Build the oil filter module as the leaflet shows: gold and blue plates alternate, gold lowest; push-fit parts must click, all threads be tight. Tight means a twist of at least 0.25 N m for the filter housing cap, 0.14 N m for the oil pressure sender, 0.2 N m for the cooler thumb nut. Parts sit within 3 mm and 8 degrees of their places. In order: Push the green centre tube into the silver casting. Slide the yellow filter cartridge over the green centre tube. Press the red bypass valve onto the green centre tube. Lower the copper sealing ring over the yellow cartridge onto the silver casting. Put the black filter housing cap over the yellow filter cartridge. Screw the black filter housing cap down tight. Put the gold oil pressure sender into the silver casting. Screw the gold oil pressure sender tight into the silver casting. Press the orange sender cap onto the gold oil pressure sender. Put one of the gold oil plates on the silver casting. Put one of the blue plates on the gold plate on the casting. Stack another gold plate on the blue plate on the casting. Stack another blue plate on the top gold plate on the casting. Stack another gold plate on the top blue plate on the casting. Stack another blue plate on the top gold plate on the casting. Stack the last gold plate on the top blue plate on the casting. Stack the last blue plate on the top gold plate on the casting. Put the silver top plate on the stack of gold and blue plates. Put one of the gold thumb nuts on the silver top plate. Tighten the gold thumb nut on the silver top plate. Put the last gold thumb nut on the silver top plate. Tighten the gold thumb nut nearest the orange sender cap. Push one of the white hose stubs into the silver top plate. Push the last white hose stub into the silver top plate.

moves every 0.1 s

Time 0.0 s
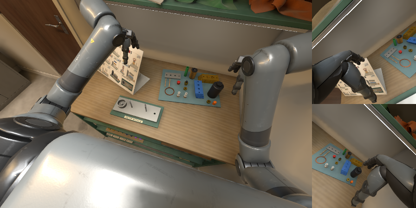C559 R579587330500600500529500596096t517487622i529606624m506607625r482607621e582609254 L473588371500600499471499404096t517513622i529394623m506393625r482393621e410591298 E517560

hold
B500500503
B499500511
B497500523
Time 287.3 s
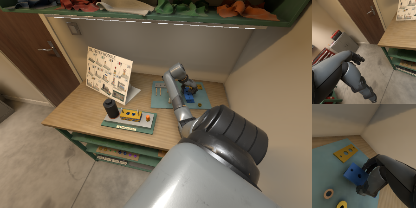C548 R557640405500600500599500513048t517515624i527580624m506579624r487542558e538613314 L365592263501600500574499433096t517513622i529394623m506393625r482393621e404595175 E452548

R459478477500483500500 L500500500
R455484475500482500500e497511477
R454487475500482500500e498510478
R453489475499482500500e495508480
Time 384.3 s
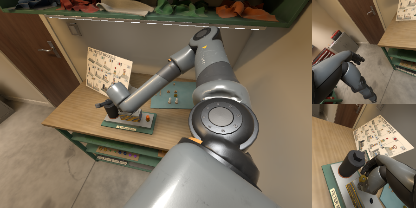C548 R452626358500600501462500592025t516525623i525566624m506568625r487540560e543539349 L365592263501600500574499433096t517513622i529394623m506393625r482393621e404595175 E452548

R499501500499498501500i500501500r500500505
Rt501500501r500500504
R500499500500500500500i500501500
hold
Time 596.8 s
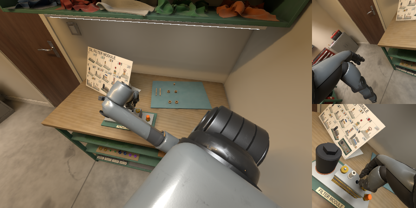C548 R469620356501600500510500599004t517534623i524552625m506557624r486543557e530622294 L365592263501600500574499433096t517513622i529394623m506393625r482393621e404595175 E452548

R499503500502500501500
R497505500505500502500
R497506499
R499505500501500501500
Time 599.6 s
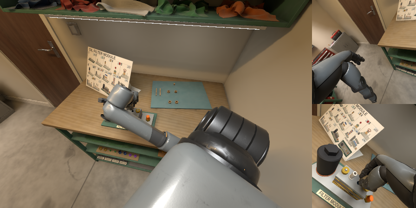C548 R468620356498600504510496599004t517534623i524552625m506558624r486543557e533622295 L365592263501600500574499433096t517513622i529394623m506393625r482393621e404595175 E452548

R500499501
hold
hold
R501503498
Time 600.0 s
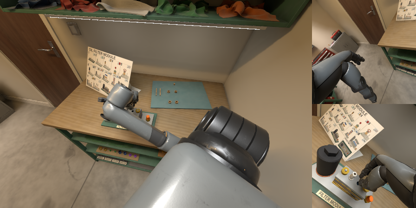C548 R468620356498600504510496599004t517534623i524552625m506557624r486543557e533622295 L365592263501600500574499433096t517513622i529394623m506393625r482393621e404595175 E452548

R501505497
R501506497
R501506498
hold
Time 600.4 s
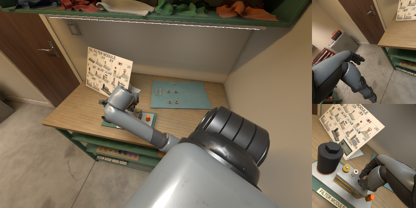C548 R468622355498600504510496599004t517534623i524552625m506557624r486543557e535622293 L365592263501600500574499433096t517513622i529394623m506393625r482393621e404595175 E452548

hold
R500500500
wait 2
R499500502
R499500503
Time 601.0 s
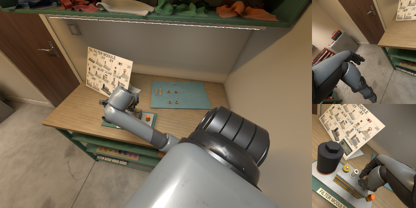C548 R468623355499600504510496599004t517534623i524552625m506557624r486543557e535622293 L365592263501600500574499433096t517513622i529394623m506393625r482393621e404595175 E452548

R499500503t499507498m500495498
R499500503
hold
hold
hold
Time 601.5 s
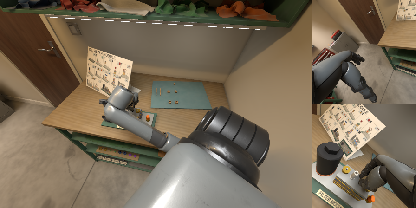C548 R468623356499600504510496599004t517534623i524552625m506558624r486543557e534622294 L365592263501600500574499433096t517513622i529394623m506393625r482393621e404595175 E452548

R500501500
R500502500
R500502500
R500502499
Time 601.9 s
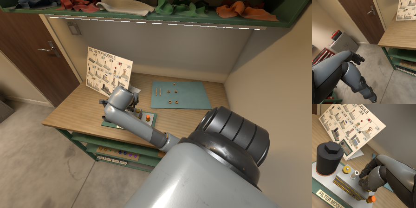C548 R467623356498600504510496599004t517534623i524552625m506558624r486543557e534622294 L365592263501600500574499433096t517513622i529394623m506393625r482393621e404595175 E452548

hold
Rt500508497m500494497
Rt500509497i500498499
Rt500510497m500493497
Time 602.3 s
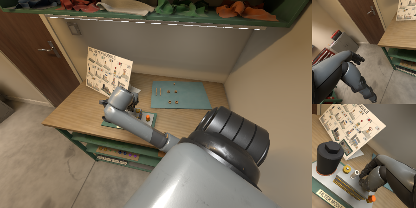C548 R467624356498600504510496599004t517534623i524552625m506558624r486543557e534622294 L365592263501600500574499433096t517513622i529394623m506393625r482393621e404595175 E452548

Rt500510497i500497499
R500501500
hold
R500500500i500498499
R500499500
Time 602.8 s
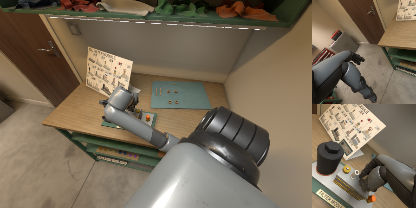C548 R467624356499600504510496599004t517535623i524551624m506558624r486543557e534622294 L365592263501600500574499433096t517513622i529394623m506393625r482393621e404595175 E452548

R501499499t500508497i500499499
R501499498t500507498i500499500m500494497
R501500498
R501501499
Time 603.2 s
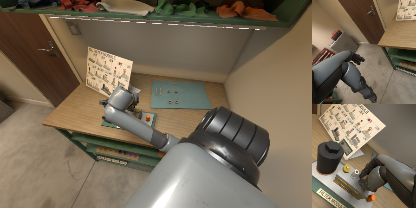C548 R468623355499600504510496599004t517534623i524552625m506558624r486543557e535622293 L365592263501600500574499433096t517513622i529394623m506393625r482393621e404595175 E452548

hold
R501501500
hold
R499500499
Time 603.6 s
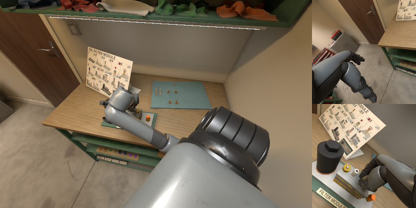C548 R468624355498600504510496599004t517534623i524552625m506558624r486543557e535622293 L365592263501600500574499433096t517513622i529394623m506393625r482393621e404595175 E452548

R499500500
R499500501
hold
R501500501
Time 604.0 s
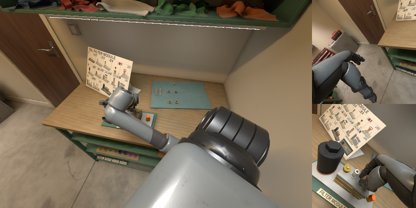C548 R468624355498600504510496599004t517534623i524552625m506558624r486543557e535622293 L365592263501600500574499433096t517513622i529394623m506393625r482393621e404595175 E452548

hold
R501501499
hold
R500501500
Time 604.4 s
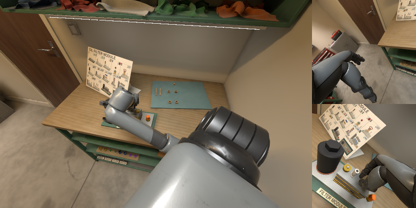C548 R468624355499600504510496599004t517534623i524552625m506558624r486543557e535622293 L365592263501600500574499433096t517513622i529394623m506393625r482393621e404595175 E452548

R500501500
R500501500
R500501500
hold
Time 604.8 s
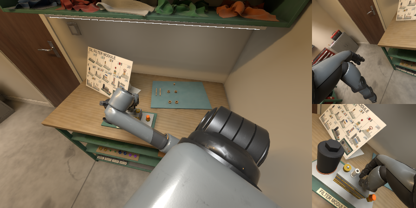C548 R468625355498600504510496599004t517534623i524552625m506558624r486543557e535622293 L365592263501600500574499433096t517513622i529394623m506393625r482393621e404595175 E452548

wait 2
R500501500
R500502500
R499502500
R500502500
